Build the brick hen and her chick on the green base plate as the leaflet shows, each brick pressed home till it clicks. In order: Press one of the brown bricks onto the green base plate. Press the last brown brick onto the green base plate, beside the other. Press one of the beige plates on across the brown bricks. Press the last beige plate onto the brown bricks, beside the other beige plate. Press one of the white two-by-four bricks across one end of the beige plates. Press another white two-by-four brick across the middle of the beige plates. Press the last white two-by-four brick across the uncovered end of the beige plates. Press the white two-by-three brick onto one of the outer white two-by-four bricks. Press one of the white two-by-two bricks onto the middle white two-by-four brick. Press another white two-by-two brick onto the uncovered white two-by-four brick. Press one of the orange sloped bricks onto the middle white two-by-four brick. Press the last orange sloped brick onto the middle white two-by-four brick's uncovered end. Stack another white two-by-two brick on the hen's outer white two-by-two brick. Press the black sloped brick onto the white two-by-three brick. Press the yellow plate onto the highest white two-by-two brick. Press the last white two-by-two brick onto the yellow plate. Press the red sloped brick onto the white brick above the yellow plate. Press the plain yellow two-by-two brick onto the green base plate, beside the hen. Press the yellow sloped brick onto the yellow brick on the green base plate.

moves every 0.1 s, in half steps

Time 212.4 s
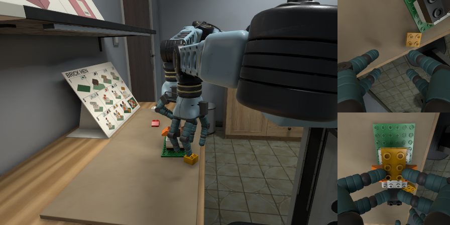C519 R504564411500600500600500491020t519482609i519518609m481513607r481487607e535496480 L511567372500600500565500576046t518531631i519469631m481469631r481531631e529508298

L503502501500502500500
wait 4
R502500503 L502498503
hold
hold
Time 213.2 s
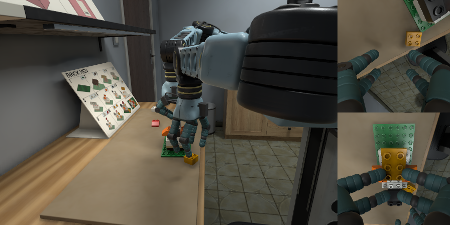C519 R504564411500600500600500491020t519482609i519518609m481513607r481487607e535496480 L511567372500600500566500576046t518531631i519469631m481469631r481531631e529508298

hold
hold
R504500502497500499500
R505500504496498501500
R505502504494498502500
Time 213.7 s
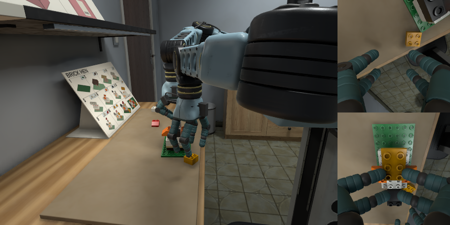C519 R504564411500600498600500492020t519482609i519518609m481513607r481487607e535496481 L511567372500600500566500576046t518531631i519469631m481469631r481531631e529508298

hold
R501504502
R501504502
R501506502
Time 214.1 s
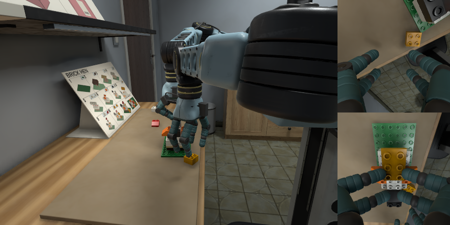C519 R504565411499600497600500492020t519482609i519518609m481513607r481487607e535497482 L511567372500600500566500576046t518531631i519469631m481469631r481531631e529508298

R504506502
R504510502
R504516502
R502520503497500499500
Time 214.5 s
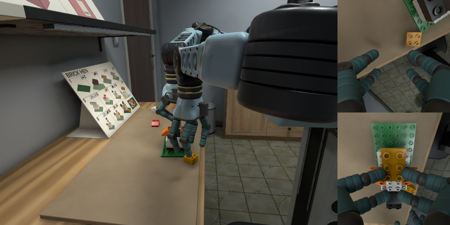C519 R504566411499600497600500492020t519482609i519518609m481513607r481487607e535497482 L512567372500600500566500576046t518531631i519469631m481469631r481531631e529508298

R501524502
hold
hold
hold
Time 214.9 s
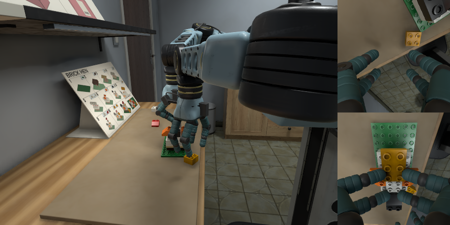C519 R504567411499600497600500492020t519482607i519519607m481513607r481487607e535498482 L512567372500600500566500576046t518531631i519469631m481469631r481531631e529508298

R503508501t500502500i500497500
R503498501500500500500t500500501i500500501
R503496501t500498500i500502500m500502500r500498500
R503494501t500495500i500504500m500505500r500495500
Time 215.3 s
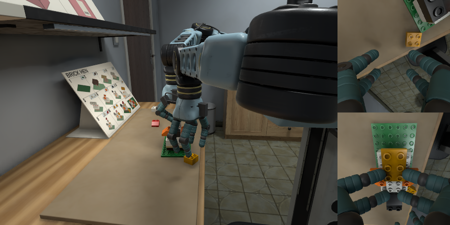C519 R504567411500600498600500492022t519481608i519519607m481514607r481486607e535498481 L511567372500600500566500576046t518531631i519469631m481469631r481531631e529508298

R503492501t500493501i500507502m500510501r500490501
R504488502i500505502m500510502r500490502 L504498502
R504474502t500497502m500508502
R503462501r500495502
